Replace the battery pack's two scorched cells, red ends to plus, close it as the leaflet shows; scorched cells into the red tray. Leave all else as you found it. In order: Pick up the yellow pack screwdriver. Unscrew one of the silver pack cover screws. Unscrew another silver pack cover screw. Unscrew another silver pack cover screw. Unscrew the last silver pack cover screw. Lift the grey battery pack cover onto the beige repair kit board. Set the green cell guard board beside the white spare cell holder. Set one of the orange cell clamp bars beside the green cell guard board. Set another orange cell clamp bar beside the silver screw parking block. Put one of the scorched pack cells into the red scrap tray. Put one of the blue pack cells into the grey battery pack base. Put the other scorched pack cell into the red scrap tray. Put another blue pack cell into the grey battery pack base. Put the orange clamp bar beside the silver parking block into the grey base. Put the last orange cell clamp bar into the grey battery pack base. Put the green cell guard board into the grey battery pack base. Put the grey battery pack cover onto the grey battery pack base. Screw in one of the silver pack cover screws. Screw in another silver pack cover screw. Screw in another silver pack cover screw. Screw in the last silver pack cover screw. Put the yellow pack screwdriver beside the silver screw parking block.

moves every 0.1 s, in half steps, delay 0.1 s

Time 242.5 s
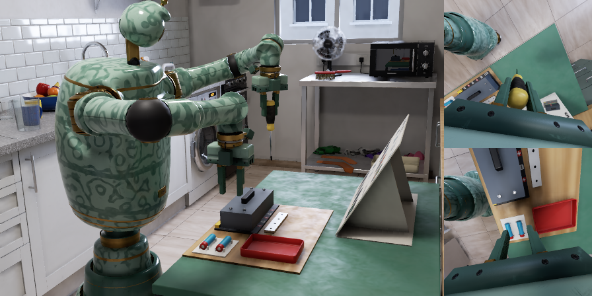C515 R507613565499600500593501463037e467551505 L541581669499600506593499536029e514544731

R536518610
R536518610500498498500
R532518605
R525516583
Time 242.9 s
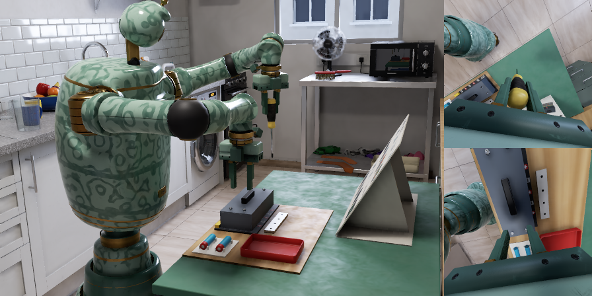C515 R514618589499600500593501463037e485555524 L542581673499600507593498536029e512544733

R518510559
R510504531
R504500509
hold
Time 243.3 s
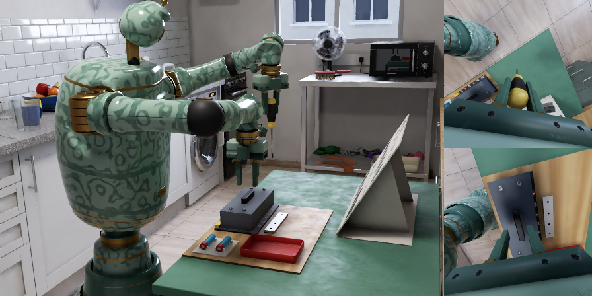C515 R518621603499600499593500463037e491557536 L542581673499600507593498537029e512544733

hold
hold
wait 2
R498500498
hold
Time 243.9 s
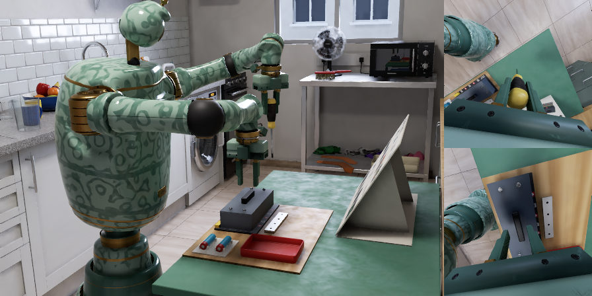C515 R519621603500600500593500463037e491557536 L542581673499600507593498537029e512544733

hold
hold
R500516500
R500532500
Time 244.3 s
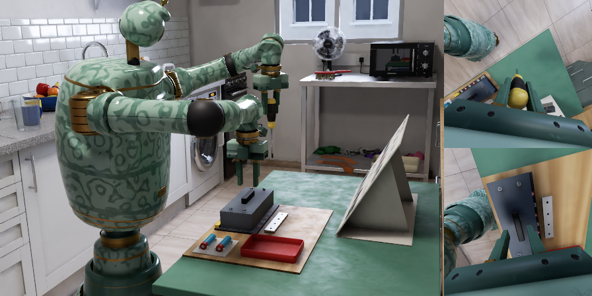C515 R519621602500600500593500463037e491557536 L542581673499600507593498537029e512544733

R500534500
R498528500
R498524500
R498522500
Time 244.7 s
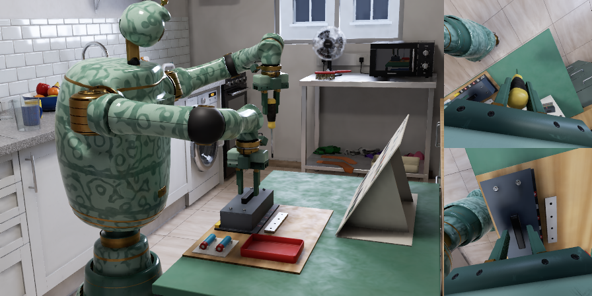C515 R519628602500600500593500463037e491561536 L542581673499600507593498537029e512544733

R500514500
hold
hold
R498498500500500500464
